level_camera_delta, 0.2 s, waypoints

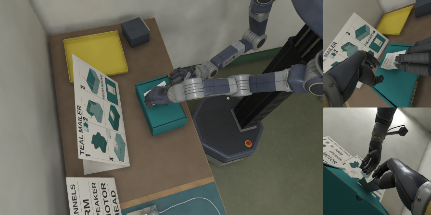R 86 910 519, -85 35 -40, -23 -92 -30, 0, tips 14 42 123, 24 51 125, 6 52 125, -10 43 56, -22 42 51. L 45 902 452, -1 100 0, 95 1 -32, 33, tips 15 -23 124, 21 -71 125, 4 -71 125, -13 -72 122, -27 -74 109. Base. Camera 1058, 6 90 43, 100 -6 0

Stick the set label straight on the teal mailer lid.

R505509502494507497500t503508497i498495498m500498499r500500500l500500500 L494508517500500500500t500500500i500500500m500500500r500500500l500500500 B500500500
